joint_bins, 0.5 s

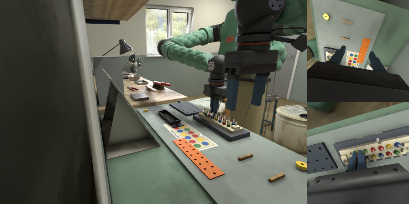R joints 80 1 -98 84 -100 81 -84, 699 271 925, 0 -1 -100, 20 98 -1, 5. L joints 89 53 -94 73 -89 85 99, 920 514 1071, 0 0 -100, 98 -20 0, 72. Torso joints 783. Base. Camera 1299 707 1193, -50 -81 -30, -84 54 -3

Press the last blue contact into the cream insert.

130 129 130 131 130 130 129 46 128 128 128 129 128 128 129 166 128 128 128 128
